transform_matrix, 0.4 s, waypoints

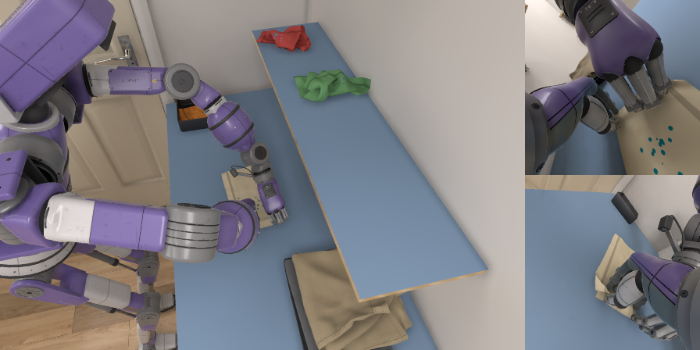R 480 -42 777, 21 4 -98, 0 100 4, 9, tips 16 35 124, 21 59 126, 4 59 125, -12 60 122. L 567 -40 777, 21 -6 -98, -7 99 -7, 10, tips 15 -34 124, 21 -59 125, 4 -59 125, -13 -61 122. Base. Camera 416 -625 1700, 13 64 -76, 97 -23 -3
right matrix: -0.978 0.002 0.210 0.480 0.010 0.999 0.039 -0.042 -0.210 0.040 -0.977 0.777; gripper: 0.009; thumb: 0.016 0.035 0.124; index: 0.021 0.059 0.126; middle: 0.004 0.059 0.125; ring: -0.012 0.060 0.122
left matrix: -0.974 -0.070 0.215 0.567 -0.084 0.995 -0.057 -0.040 -0.210 -0.073 -0.975 0.777; gripper: 0.010; thumb: 0.015 -0.034 0.124; index: 0.021 -0.059 0.125; middle: 0.004 -0.059 0.125; ring: -0.013 -0.061 0.122
base: 0.000 0.000 0.000

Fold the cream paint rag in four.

right matrix: -0.978 0.002 0.209 0.480 0.010 0.999 0.035 -0.043 -0.209 0.036 -0.977 0.775; gripper: 0.000; thumb: 0.018 0.051 0.120; index: 0.020 0.047 0.121; middle: 0.004 0.055 0.125
left matrix: -0.974 -0.070 0.214 0.568 -0.084 0.995 -0.059 -0.040 -0.209 -0.075 -0.975 0.775; gripper: 0.009; thumb: 0.016 -0.035 0.124; index: 0.021 -0.058 0.125
